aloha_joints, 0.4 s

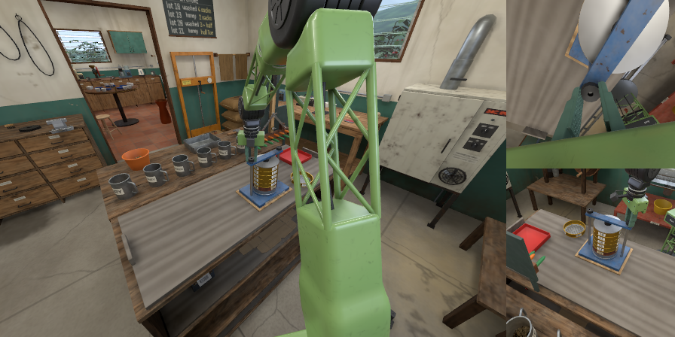R joints -5 21 107 0 51 -160, 741 60 253, 0 0 -100, -26 -97 0, 27. Torso joints 619. Base. Head -10 33. Camera 28 179 681, 83 -15 -55, -18 -98 0
[-0.088, 0.372, 1.870, 0.002, 0.898, -2.797, 0.26, 0.619, 0.000, 0.000, 0.000, -0.176, 0.576]

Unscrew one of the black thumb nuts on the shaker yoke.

[-0.088, 0.370, 1.870, 0.002, 0.901, -2.956, 0.00, 0.619, 0.000, 0.000, 0.000, -0.177, 0.576]
